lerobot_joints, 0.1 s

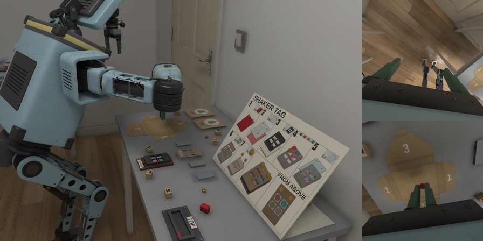R joints 118 77 -91 135 87 -88 82, 363 -322 64, 0 1 -100, -41 -91 -1, 13. L joints 152 49 -99 106 -66 98 -122, 467 242 256, 0 0 -100, 0 -100 0, 110. Torso joints 357. Base. Camera -419 -1244 622, 63 64 -43, 72 -69 4
{"right_j1.pos": 118.0, "right_j2.pos": 77.0, "right_j3.pos": -90.6, "right_j4.pos": 135.4, "right_j5.pos": 87.5, "right_j6.pos": -87.8, "right_j7.pos": 82.3, "right_grip.pos": 12, "left_j1.pos": 151.7, "left_j2.pos": 48.9, "left_j3.pos": -99.3, "left_j4.pos": 106.4, "left_j5.pos": -66.4, "left_j6.pos": 98.0, "left_j7.pos": -122.4, "left_grip.pos": 100, "t1.pos": 357.4, "forward.pos": 0.0, "left.pos": 0.0, "turn_left.pos": 0.0}

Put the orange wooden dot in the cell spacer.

{"right_j1.pos": 116.7, "right_j2.pos": 87.1, "right_j3.pos": -89.6, "right_j4.pos": 135.4, "right_j5.pos": 87.4, "right_j6.pos": -87.6, "right_j7.pos": 72.2, "right_grip.pos": 0, "left_j1.pos": 151.7, "left_j2.pos": 48.9, "left_j3.pos": -99.3, "left_j4.pos": 106.4, "left_j5.pos": -66.4, "left_j6.pos": 98.0, "left_j7.pos": -122.4, "left_grip.pos": 100, "t1.pos": 357.4, "forward.pos": -0.1, "left.pos": -0.2, "turn_left.pos": 0.0}
